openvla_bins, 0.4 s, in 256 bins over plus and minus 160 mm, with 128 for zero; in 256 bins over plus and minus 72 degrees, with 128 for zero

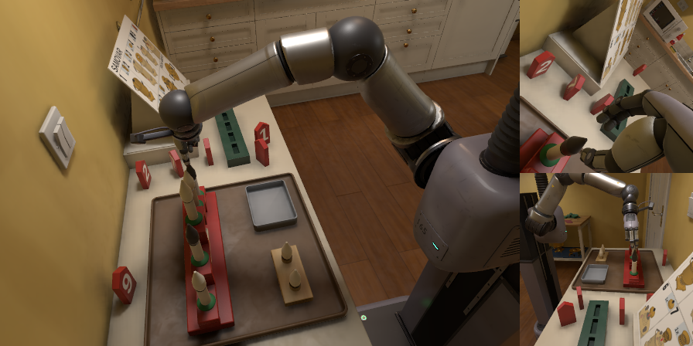R -166 -41 750, -1 73 68, -15 -67 72, 33, tips 13 17 104, 20 62 105, 5 63 105, -9 34 56. Base. Camera 666, -6 -73 -68

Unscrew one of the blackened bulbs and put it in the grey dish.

126 131 131 129 146 138 105 128 128 128 128 128 128 128 128 128 128 128 128 128 128 128
